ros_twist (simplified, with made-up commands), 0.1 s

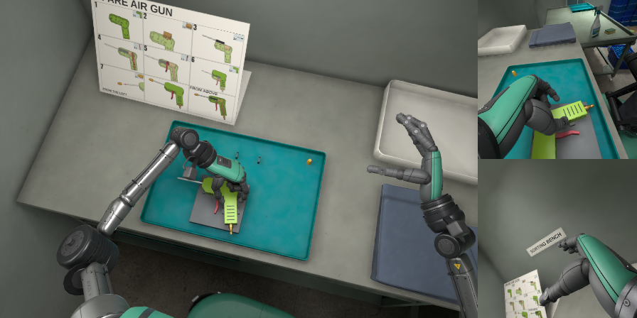R 558 -99 361, 26 96 -11, 90 -20 38, 96, tips 15 -12 123, 21 106 124, 4 106 125, -13 107 122, -28 104 102. L 422 190 73, -45 -19 -87, -36 93 -1, 21, tips 15 -22 124, 15 -72 125, 6 -43 74, -10 -40 66, -21 -39 60. Camera 159 75 1087, 35 12 -93, 33 -94 0

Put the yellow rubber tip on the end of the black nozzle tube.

right_twist: {linear: {x: 0.000, y: 0.000, z: 0.000}, angular: {x: 0.00, y: 0.00, z: 0.00}}
right_gripper: {position: 0.096}
right_thumb: {thumb_x: 0.000, thumb_y: 0.000, thumb_z: 0.000}
right_index: {index_x: 0.000, index_y: 0.000, index_z: 0.000}
right_middle: {middle_x: 0.000, middle_y: 0.000, middle_z: 0.000}
right_ring: {ring_x: 0.000, ring_y: 0.000, ring_z: 0.000}
right_little: {little_x: 0.000, little_y: 0.000, little_z: 0.000}
left_twist: {linear: {x: 0.074, y: -0.070, z: 0.030}, angular: {x: 0.07, y: -0.59, z: -0.13}}
left_gripper: {position: 0.017}
left_thumb: {thumb_x: 0.000, thumb_y: -0.044, thumb_z: -0.011}
left_index: {index_x: 0.012, index_y: 0.042, index_z: -0.001}
left_middle: {middle_x: 0.000, middle_y: 0.000, middle_z: 0.000}
left_ring: {ring_x: 0.000, ring_y: 0.000, ring_z: 0.000}
left_little: {little_x: 0.000, little_y: 0.000, little_z: 0.000}
